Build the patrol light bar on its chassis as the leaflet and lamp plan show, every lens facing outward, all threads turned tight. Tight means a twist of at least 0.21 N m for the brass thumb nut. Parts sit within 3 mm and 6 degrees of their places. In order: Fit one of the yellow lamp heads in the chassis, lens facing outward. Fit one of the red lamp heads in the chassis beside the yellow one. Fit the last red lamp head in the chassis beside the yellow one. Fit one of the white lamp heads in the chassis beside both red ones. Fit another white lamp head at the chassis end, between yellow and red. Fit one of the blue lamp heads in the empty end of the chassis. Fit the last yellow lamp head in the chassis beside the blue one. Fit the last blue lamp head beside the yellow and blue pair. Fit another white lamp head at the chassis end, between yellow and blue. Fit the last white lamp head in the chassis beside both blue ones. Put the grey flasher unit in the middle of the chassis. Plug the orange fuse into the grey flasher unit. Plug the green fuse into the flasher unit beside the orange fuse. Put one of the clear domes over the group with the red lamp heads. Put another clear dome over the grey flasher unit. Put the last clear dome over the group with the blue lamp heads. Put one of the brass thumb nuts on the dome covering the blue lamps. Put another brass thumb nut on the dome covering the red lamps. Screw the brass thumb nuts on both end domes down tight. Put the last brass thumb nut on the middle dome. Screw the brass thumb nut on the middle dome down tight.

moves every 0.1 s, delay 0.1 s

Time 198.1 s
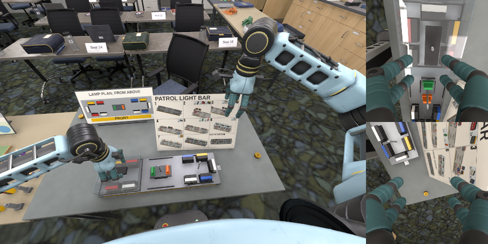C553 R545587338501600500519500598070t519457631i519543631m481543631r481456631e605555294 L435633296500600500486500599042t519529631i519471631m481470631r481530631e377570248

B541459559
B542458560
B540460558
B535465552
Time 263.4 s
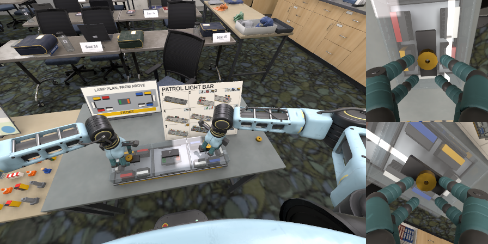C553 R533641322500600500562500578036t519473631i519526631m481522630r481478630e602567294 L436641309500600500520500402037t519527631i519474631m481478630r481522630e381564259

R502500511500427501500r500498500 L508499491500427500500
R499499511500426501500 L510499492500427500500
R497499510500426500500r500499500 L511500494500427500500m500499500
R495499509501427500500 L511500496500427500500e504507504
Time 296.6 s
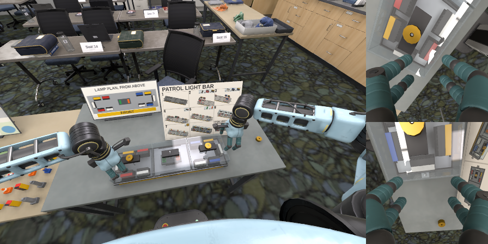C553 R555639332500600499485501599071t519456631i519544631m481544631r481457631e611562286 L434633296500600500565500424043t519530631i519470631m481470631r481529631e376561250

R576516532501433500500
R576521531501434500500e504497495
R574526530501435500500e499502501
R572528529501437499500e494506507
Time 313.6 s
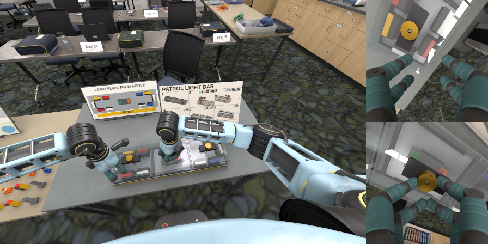C553 R487642313500600500583500556022t518481630i519519631m481505626r481493626e563591300 L434633295500600500565499424043t519530631i519470631m481470631r481529631e376561248

R495499497501539500500
hold
R500499499
hold
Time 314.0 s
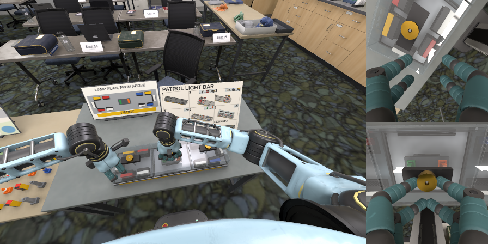C553 R486642312500600500599500516022t518481630i519519631m481505626r481493626e560595297 L434633295500600500565499424043t519530631i519470631m481470631r481529631e376561248

hold
Rt500511497i499484494m500495498r500505498
R501499499500495500500t500504499i500494498m500498499r500502499
R504499500500476500500t500499500i500501500m500501500r500499500
R508499502500454501500t500497500i500503500m500503500r500497500
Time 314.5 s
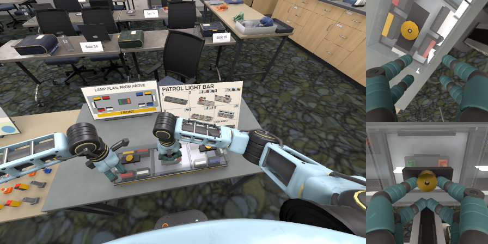C553 R486642312500600500598500518024t518481630i519521631m481506626r481493627e560595297 L434633295500600500565499424043t519530631i519470631m481470631r481529631e376561248

R510499504500438501500t500495500i500504500m500505500r500495500
R510500507500430500500t500493500i500505500m500513503r500488503e511480513
R509500508500428500500t500496501m500515504r500487504e508479514
R507500510500427500500i500502500m500513504r500488504e506479513
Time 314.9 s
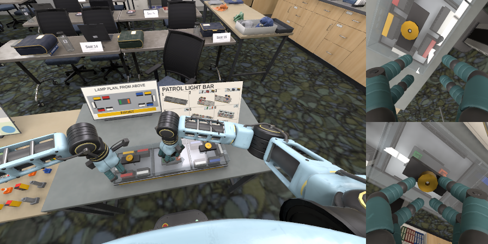C553 R488642314500600500564500577035t518475631i519525631m481514628r481485628e563591300 L434633295500600500565499424043t519530631i519470631m481470631r481529631e376561248

R504499510499427500500m500509502r500492502e503480512
R502499511500427500500m500505501r500495501
R500499510500427500500m500503501
R498499510500427500500
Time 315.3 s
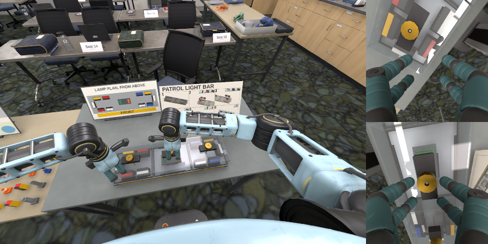C553 R489642318500600500486500599036t518474631i519527631m481524630r481475631e565584304 L434633295500600500565499424043t519530631i519470631m481470631r481529631e376561248

R495499509500427500500
R493499508500427500500
R491499505500427500500e489485507
R490499503500426500500e488485507
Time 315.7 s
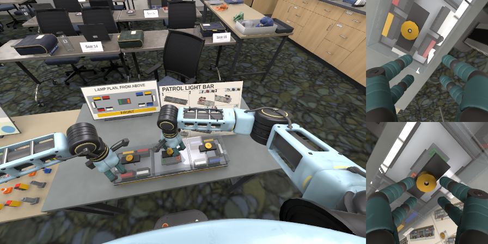C553 R487642321500600500417500556036t518474631i519527631m481526631r481475631e563579307 L434633295500600500565500424043t519530631i519470631m481470631r481529631e376561248

R489499501500426500500e487486506
R490499499500427500500e487489505
R490499496500427500500e488489504
R491499494500427500500
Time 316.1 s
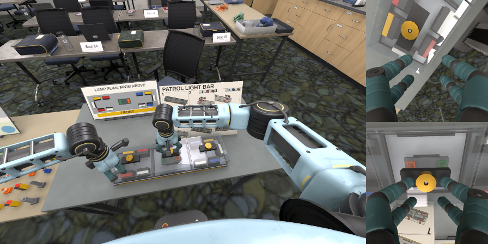C553 R484641322501600500403501475036t518474631i519527631m481526631r481475631e559575309 L434633295500600500565499424043t519530631i519470631m481470631r481529631e376561248

R492499492500427500500
R494499490500427500500
R496500489500427500500
R498500488500426500500
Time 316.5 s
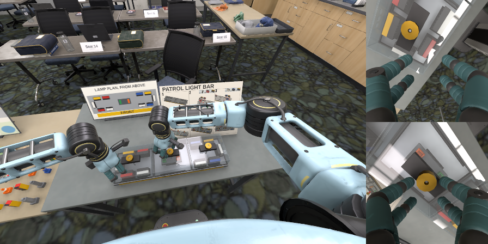C553 R481641319500600500454500411036t518474631i519527631m481526631r481475631e555572310 L434633295500600500565499424043t519530631i519470631m481470631r481529631e376561248

R501499488500426500500e499490503
R503499488500427500500e501489503
R505499488499427500500e503489503
R508500489499427500500e505492502
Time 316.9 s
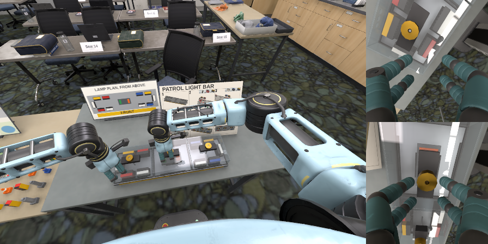C553 R481641315500600501537501407036t518474631i519527631m481526631r481475631e555569311 L434632295500600500565499424043t519530631i519470631m481470631r481529631e376561248

R510500491500427500500e506492502
R511500493500431500500e507491502
R508499495500450500500
hold
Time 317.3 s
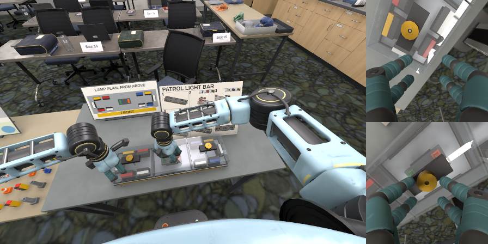C553 R483642313500600500593500463036t518474631i519527631m481526631r481475631e557566311 L434633295500600500565499424043t519530631i519470631m481470631r481529631e376561248

hold
R501500499500497500500
hold
hold
